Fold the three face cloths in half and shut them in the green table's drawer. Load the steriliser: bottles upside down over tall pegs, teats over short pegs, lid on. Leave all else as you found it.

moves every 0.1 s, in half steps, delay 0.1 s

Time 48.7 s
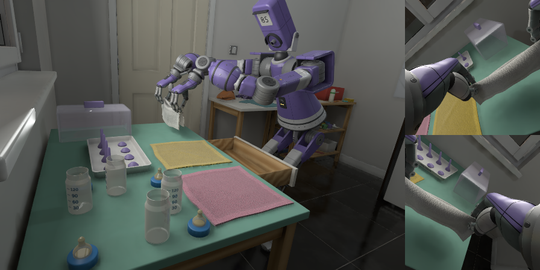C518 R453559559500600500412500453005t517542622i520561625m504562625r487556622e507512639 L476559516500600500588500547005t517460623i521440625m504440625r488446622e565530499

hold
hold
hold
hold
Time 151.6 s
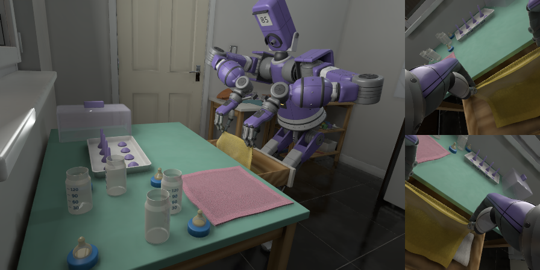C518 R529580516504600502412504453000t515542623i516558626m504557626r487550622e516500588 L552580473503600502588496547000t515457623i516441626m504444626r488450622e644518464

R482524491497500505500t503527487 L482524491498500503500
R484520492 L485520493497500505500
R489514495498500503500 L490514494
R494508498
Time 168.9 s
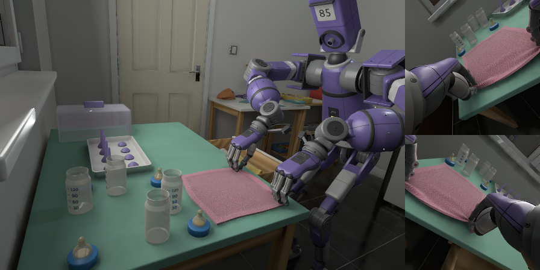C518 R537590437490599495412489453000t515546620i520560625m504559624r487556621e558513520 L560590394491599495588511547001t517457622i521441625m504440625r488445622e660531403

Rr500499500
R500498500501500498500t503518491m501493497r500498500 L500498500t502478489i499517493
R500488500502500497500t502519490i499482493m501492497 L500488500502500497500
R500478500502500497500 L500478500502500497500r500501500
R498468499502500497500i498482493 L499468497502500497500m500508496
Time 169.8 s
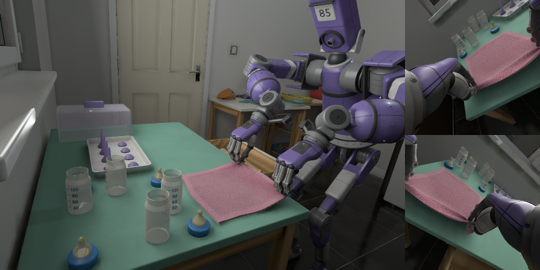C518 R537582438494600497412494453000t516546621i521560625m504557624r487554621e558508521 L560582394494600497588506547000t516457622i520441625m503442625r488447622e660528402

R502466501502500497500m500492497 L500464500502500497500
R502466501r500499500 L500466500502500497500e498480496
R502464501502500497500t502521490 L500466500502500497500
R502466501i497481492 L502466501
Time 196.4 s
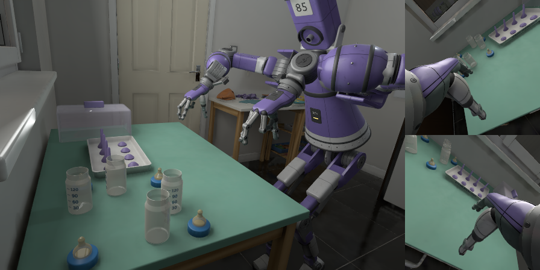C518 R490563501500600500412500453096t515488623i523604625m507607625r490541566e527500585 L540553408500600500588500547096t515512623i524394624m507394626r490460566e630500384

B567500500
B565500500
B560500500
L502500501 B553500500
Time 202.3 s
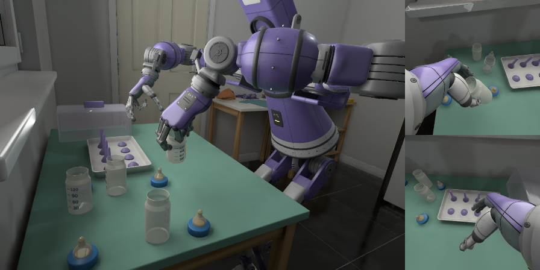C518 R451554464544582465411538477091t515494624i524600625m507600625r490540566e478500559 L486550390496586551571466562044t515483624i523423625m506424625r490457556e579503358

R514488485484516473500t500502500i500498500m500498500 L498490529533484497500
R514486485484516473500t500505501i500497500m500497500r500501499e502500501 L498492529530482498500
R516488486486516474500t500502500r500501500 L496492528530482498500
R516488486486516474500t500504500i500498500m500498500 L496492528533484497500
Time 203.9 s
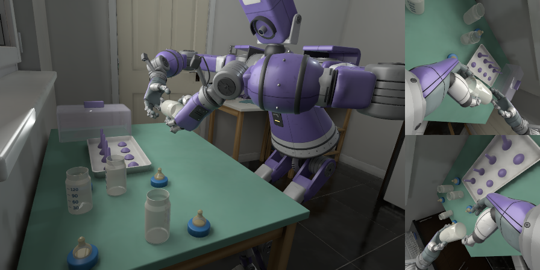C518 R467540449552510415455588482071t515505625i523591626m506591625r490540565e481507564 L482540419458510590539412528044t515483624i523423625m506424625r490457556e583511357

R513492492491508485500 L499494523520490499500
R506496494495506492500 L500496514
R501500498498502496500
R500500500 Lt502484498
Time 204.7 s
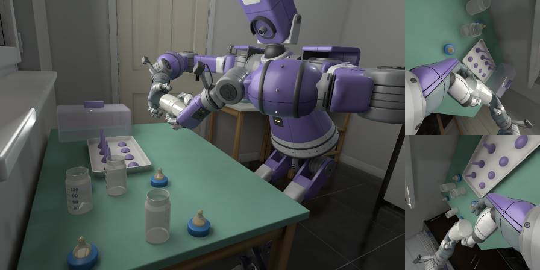C518 R468539447548500412463591480072t515504625i523590626m506590625r490540566e481508565 L482539423453500588537409520044t515483625i523423625m506424625r490457556e583512357

R515500474 Lt501485497i500507499m500507498
R515500469
R517500466e485484476
R518500469 Li499507499
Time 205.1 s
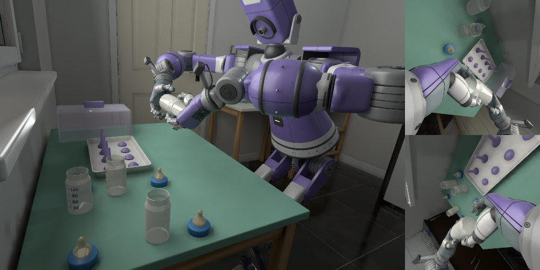C518 R472539441548500412463591480072t515504625i523590626m506590625r490540566e479507561 L482539423453500588537409520044t515483624i524423625m506424625r490457556e583512357

R515500474 Lt501484497i499508499m500508498
R512502482
R507500490 Lt501483497
hold
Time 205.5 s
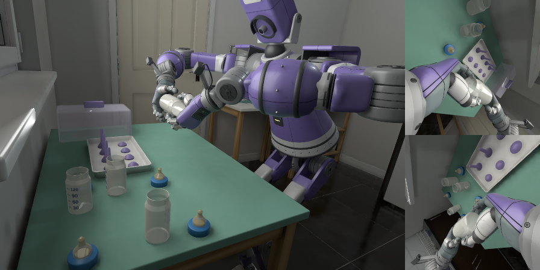C518 R475539436548500412463591480072t515504625i523590626m506590625r490540566e476505556 L482539423453500588537409520044t515483624i524423625m506424625r490457556e583512357

hold
Rt500501500i500499500m500497500
Rt500507500i500493500m500492500
Rt500510500i500490500m500488500
Rt500510500i500490500m500488500
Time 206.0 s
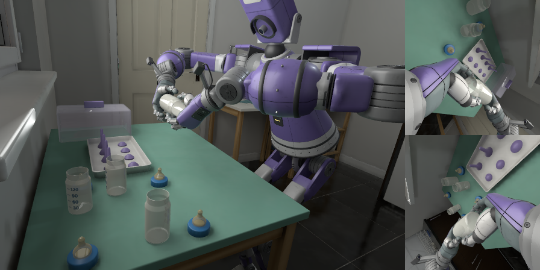C518 R475539435548500412463591480063t515507625i523586626m506585625r490540566e476505555 L482539423453500588537409520044t515483624i524423625m506424625r490457556e583512357

Rt500510500i500490500m500495500
Rt500503500i500495500m500495500
Rt500498500i500499500m500499500
Rt500510499i500495499m500494499r500500499
Rt501523495i499490498m500490497r500500497
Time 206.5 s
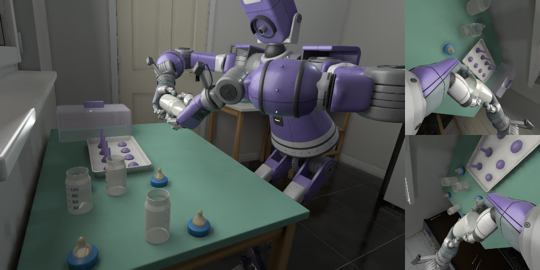C518 R475539435548500412463591480048t515514625i523577626m506576625r490540566e476505556 L482539423453500588537409520044t515483624i524423625m506424625r490457556e583512357

Rt502530493i499485497m499486496
Rt502526494i499487497r500500497
Rt502524494i499485497m500485496r500500497
Rt502521496i499487498m500488497
Rt501519496i499489498m500490497r500500497
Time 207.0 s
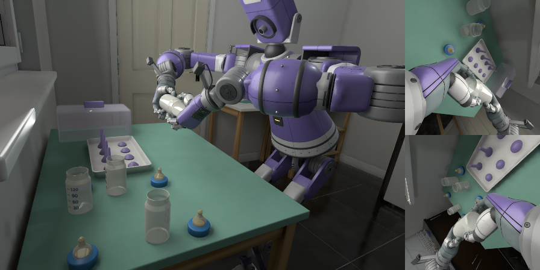C518 R475539435548500412463591480043t515517624i524575625m506574625r490540562e476505555 L482539423453500588537409520044t515483624i524423625m507424625r490457556e583512357

Rt501517497i499491499m500491498
Rt501514498i499493499m500493498r500501497 Lt501488498i499506499m500506498
Rt501513498 Lt500496500i500502500m500502500
Ri499493499r500501498 Lt500501500i500499500m500499500
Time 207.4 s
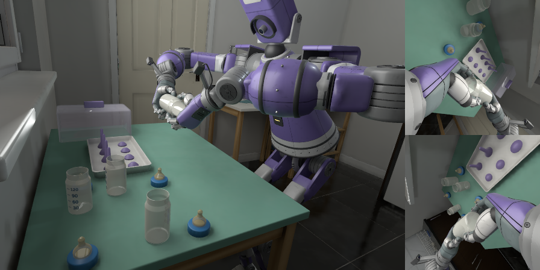C518 R475539435548500412463591480044t515516624i524575625m506574625r490541559e476505555 L482538423453500588537409520044t515483624i524423625m507424625r490457556e583512357

Rt501512498m500494498r500501498 Lt500501500m500499500
Rm500494499 Lt500501500i500498500m500498500
Rt501514498m500493499r500501499 Lt500502500i500497500m500498500
Rt501515498i499492499m500493498 Lt500505500i500494500m500494500r500501502
Rt501516498m500492498 Lt500510500i500490500m500489500r500501505
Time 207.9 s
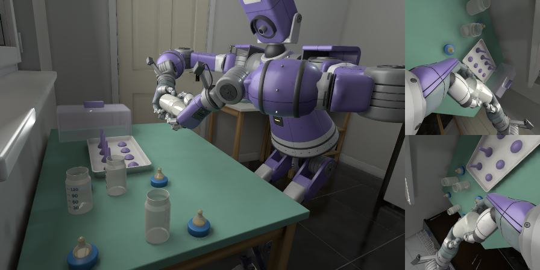C518 R475539435548500412463591480044t515515624i524575625m506574626r490542556e476505556 L482539423453500588537409520050t515486625i524420626m507421625r490457556e583512357

Rt501515498 Lr500501505
Lr500501505
Lr500501505
Lr500501504
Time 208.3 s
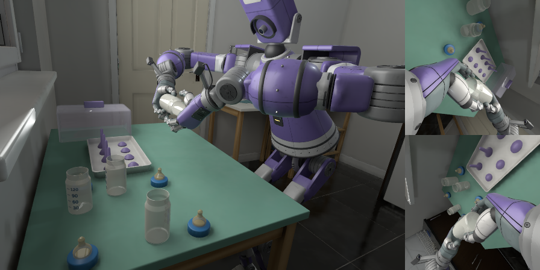C518 R475539435548500412463591480044t515515624i524575626m506574625r490543556e476505556 L482539423453500588537409520069t515495625i524411626m507411625r490458562e583512357

Lr500501503
Rt501514498i499493499m500493498
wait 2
R496500507 L504500493t500501500i500499500m500499500
R491500513 L507500485
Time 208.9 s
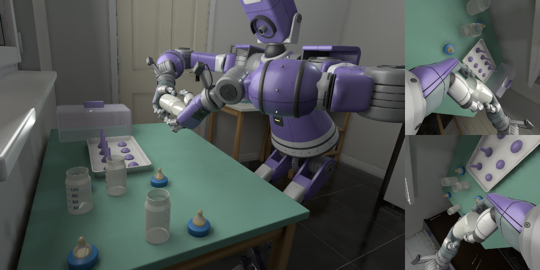C518 R475539436548500412463591480044t515515624i523575626m506574625r490543556e476505556 L482539422453500588537409520070t515496625i524411626m507411625r490460566e583512357

R489498521 L511500479
R486500525501500503500 L512502474
R479502522505496508500 L509504472493504500500
R471502515509490515500 L501506469483510501500
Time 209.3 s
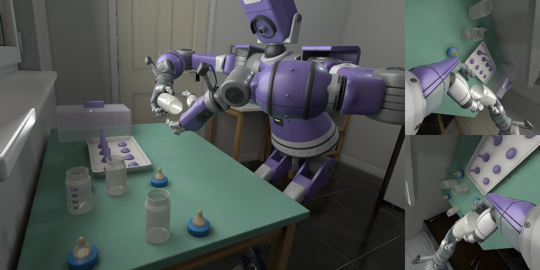C518 R472539440548501412462590480044t515515624i523575626m506574625r490543556e478506559 L484539417453501588537410521071t515497625i524410626m507410625r490460566e587512357

R464504512512486522500 L497508465475514503500
R458504513514484526500 L495510461470516502500
R457504515514484526500 L496510459470516502500
R457504515514484526500 L496510459470516502500
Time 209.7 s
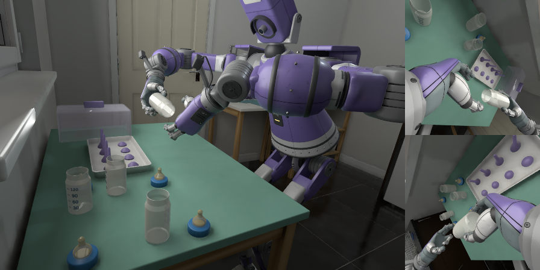C518 R464540444556518419449584484044t515515624i523575626m506574625r490543556e477505558 L484541409462518591541415534071t515497625i524410626m507410625r490460566e587511357

R458502513514484526500 L496510459470516502500
R458502513514484526500 L496510462470516502500
R458504513516484527500 L496510462470516502500
R460504514516484527500e493480481 L497510460470516502500e493498500
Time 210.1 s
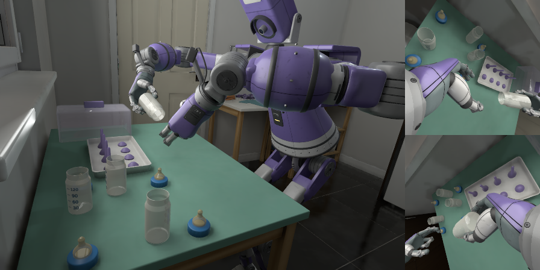C518 R455542447560538429435574485044t515515624i523575626m506574625r490543556e475503554 L484545400473538589548425546071t515497625i524410626m507410625r490460566e584510357

R460504514514486526500 L496510459469516504500e490486501
R460504514514486526500 L496510462470516502500
R460504514516484527500 L496510462470516502500
R460504514514484526500 L496512462470514502500
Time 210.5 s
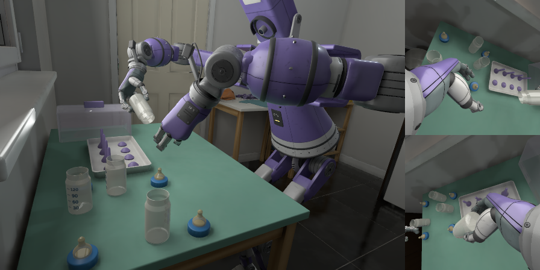C518 R446544451558557442423562484044t515515624i523575626m506574625r490543556e474500550 L483547391483557580556438556071t515497625i524410626m507410625r490460566e581508357

R461504513514484526500 L496512462470514502500
R460506514516484527500 L496512462468516501500
R462506514516484527500 L496512462468516501500
R462506514513484528500 L498512463470516502500
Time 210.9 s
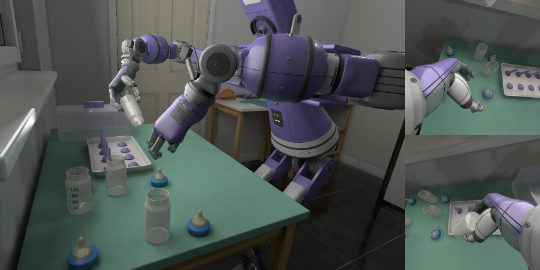C518 R437545455551574456414547480044t515515624i523575626m506574625r490543556e472498547 L483551382491574567563453561071t515497625i524410626m507410625r490460566e579507357

R461506513514484526500 L498510463470516502500
R460504514514484526500 L498510463470516502500
R461504515514486526500 L497512465470516502500
R462506514515484529500 L498514463469516504500
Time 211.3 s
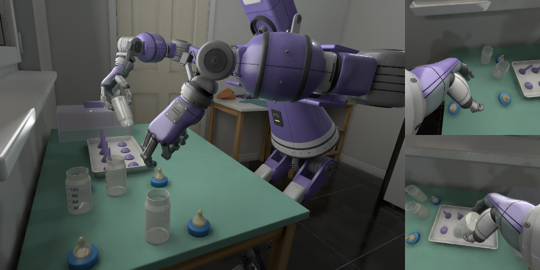C518 R427547459540587470409532473044t515515624i523575626m506574625r490543556e472497544 L483554373497587549572468562071t515497625i524410626m507410625r490460566e578506358

R462506514515484529500 L498512463469516504500
R462506514516484527500e500492493 L498514463470516502500
R462508514514484526500e500490493 L497514465470516502500
R462508514514484526500 L497514465470516502500e500494500
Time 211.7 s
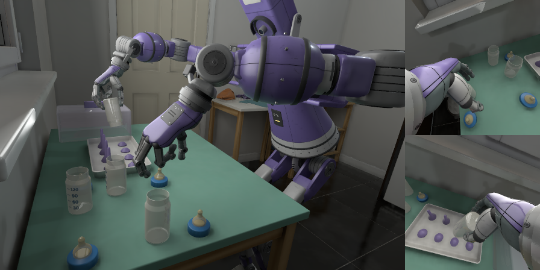C518 R419549462524596485408517465044t515515624i523575626m506574625r490543556e471496542 L482557364500596528580483558071t515497625i524410626m507410625r490460566e577506358

R462506514513484528500 L498514463470516502500
R464506515514484526500 L498512466470516502500
R470506514512488522500 L501512469475512503500
R478506507508490517500 L500510478482510502500
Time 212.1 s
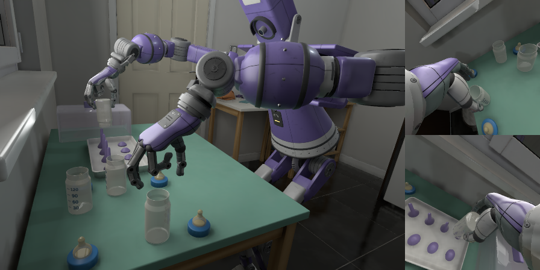C518 R410550466506600497411504455044t515515624i523575626m506574625r490543556e471495541 L482560356501600506586496550071t515497625i524410626m507410625r490460566e578506358

R488504504 L500506488490506501500
hold
R500500500502500501500
hold
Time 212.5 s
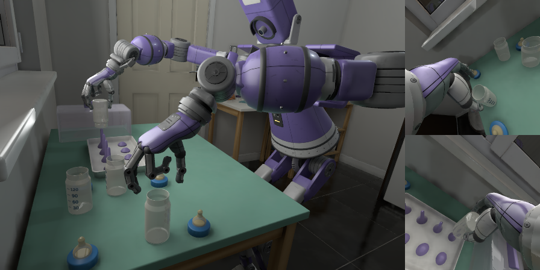C518 R407551467500600500412500452044t515515624i523575626m506574625r490543556e471496541 L482561353500600500588500547071t515497625i524410626m507410625r490460566e578506357

hold
R499510504 L500508500
R500524507 L500516500
R499536504 L500524500
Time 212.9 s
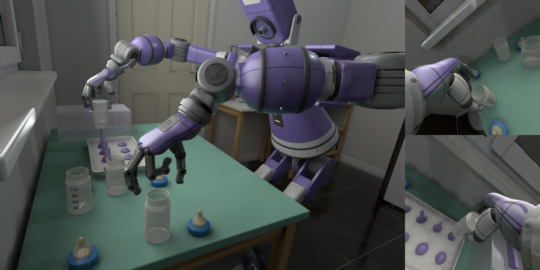C518 R407553467500600500412500452044t515515624i523575626m506574625r490543556e471496541 L482562353500600500588500547071t515497625i524410626m507410625r490460566e578507357

R500538500 L500526500
R500540500 L500528500
R500540500 L500528500
R500542500 L499528502
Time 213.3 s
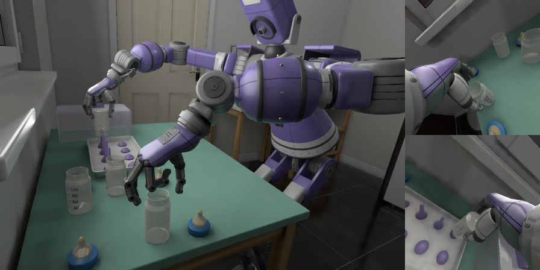C518 R407561468500600500412500452044t515515624i523575626m506574625r490543556e470499541 L482568353500600500588500547071t515497625i524410626m507410625r490460566e578509357

R500540500 L499526502
R500532500 L500522500
R500524500 L500516500
R500518500
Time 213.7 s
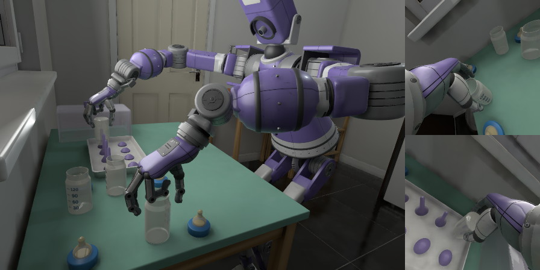C518 R407569468500600500412500452044t515515624i523575626m506574625r490543556e470503540 L482573353500600500588500547071t515497625i524410626m507410625r490460566e577511358

R500514500 L500502500
R502512501
R502510501
R499506502
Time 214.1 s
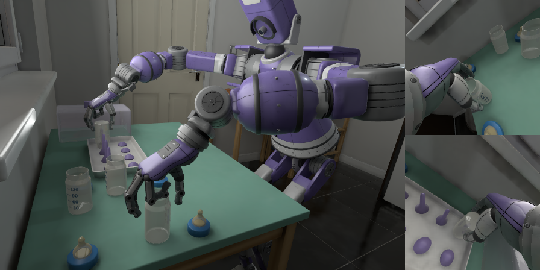C518 R407572468500600500412500452044t515515624i523575626m506574625r490543556e470505540 L482574353500600500588500547071t515497625i524410626m507410625r490460566e577512358

hold
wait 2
R500502500t500510499i500495499m500495498 Lt500498500i500502500m500503500
Rt500503500i500498500m500498500 Lt500492500i500508500m500508500
Rt500499500i500501500m500501500 Lt500489500i500511500m500512500
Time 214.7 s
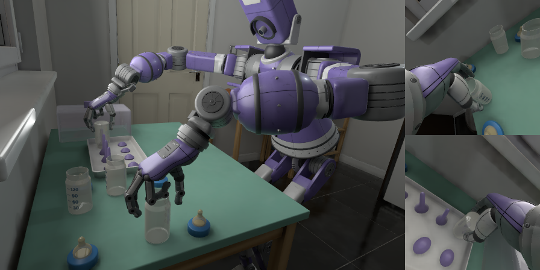C518 R407572468500600500412500452045t515515624i524575625m506574625r490543556e470505540 L482574353500600500588500547069t515496625i524411626m507412625r490460566e577512358

Rt500499500i500501500m500501500 Lt500489500i500511500m500512500
Rt500498500i500502500m500502500 Lt500490500i500505500m500505500
R500502500t500498500i500502500m500502500 Lt500497500i500505500m500505500
Rt500495500i500506500m500507500r500499502 Lt500497499i499503499m500504499
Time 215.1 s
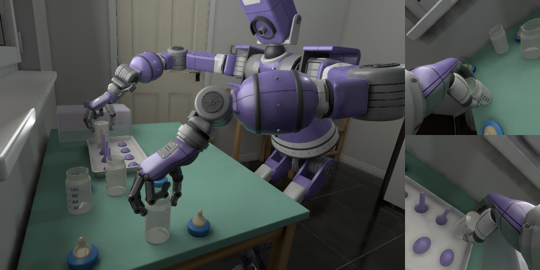C518 R407573468500600500412500452049t515513624i524577626m506576625r490543556e470505540 L482574353500600500588500547047t515485625i524422626m507422626r490460566e577512358

Rt500491500i500511500m500512500r500499505 Lt501485497i499509498m499510497r500500498
Ri500510500m500512500r500499505 Lt502472494i498513498m499513496r500500497
Rm500507500r500499506 Lt502470493i499513498m499513496
Rt500499500r500499505 Li499515497m500515496r500500497
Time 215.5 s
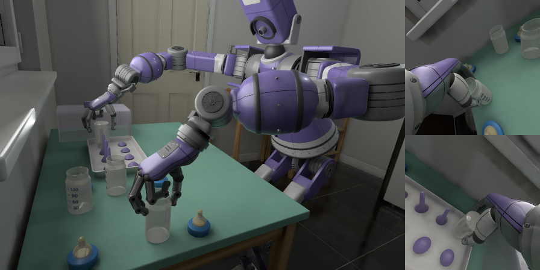C518 R407573468500600500412500452068t515505625i524588626m506588625r490541560e470505540 L482574353500600500588500547044t515484624i524424625m506425625r490460563e577512358

Rr500499504 Lt502474494i499514497m500514496r500500497
Lt502476495i499513498m500513497
Rr500500501 Lt502479496i499511498m500511497r500500497
Rr500500501 Lt501481497i499510499m500510498
Lt501484497i499509499m500509498r500499497
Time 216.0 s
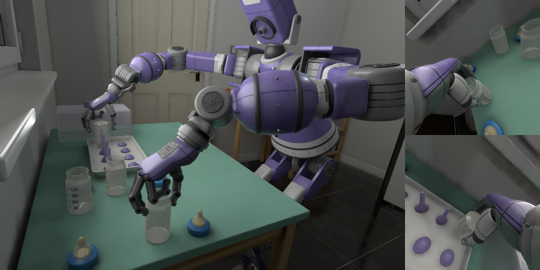C518 R407573468500600500412500452070t515504624i524589626m506589625r490540565e470505540 L482574353500600500588500547044t515484624i524425625m506425625r490460560e577512358

Lt501485498i499508499m500508498
R500498500t500499500i500501500m500501500 Lt501487498i499507499
R500488500 L500490500m500507498r500499499
R500476500m500501500e502482501 L500480500t501487498i499506499
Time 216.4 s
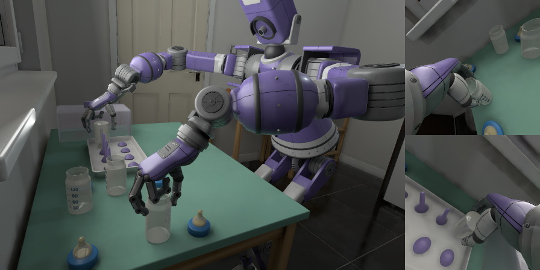C518 R407573468500600500412500452070t515504624i524589626m506589625r490540566e470505540 L482574353500600500588500547045t515485624i524425626m506425625r490459557e577512358

R500462500 L500468500r500499499
R503456499498502499500 L502464501503498499500t501486498i499507499
R510460499495506492500 L501466506510494499500t501485498m500508498
R518462498492510483500 L501468513517490499500t501484498i499508499e500482500
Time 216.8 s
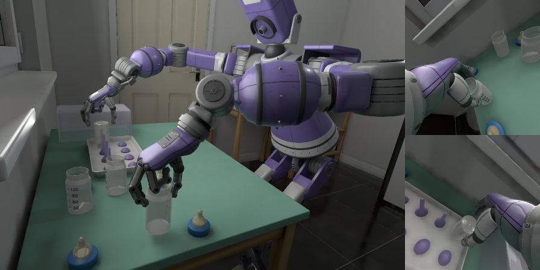C518 R407565468500600500412500452071t515504625i524590626m506590625r490540566e470501541 L482568353500600501588500548045t515485624i524425626m506425625r490457556e578509357

R525464495488512478500 L501470517524488499500
R528466497486514474500 L500468519528486497500
R530468494484516473500 L501466520531484496500
R532472492484516473500 L501466520530484498500
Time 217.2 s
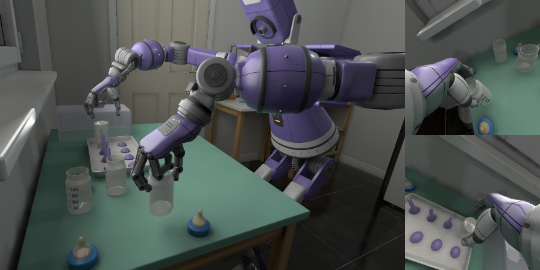C518 R413557467515599491409510460071t515504625i524590626m506590625r490540566e471499543 L482561357500599517583490555044t515485624i524425626m506425625r490457556e578506358

R534480491487516472500 L503468521530484498500t501485498i499507499
R535484490487516472500 L502470523530484498500
R535488490486516474500 L501474527530484498500
R538490489484516473500 L501476532531484496500
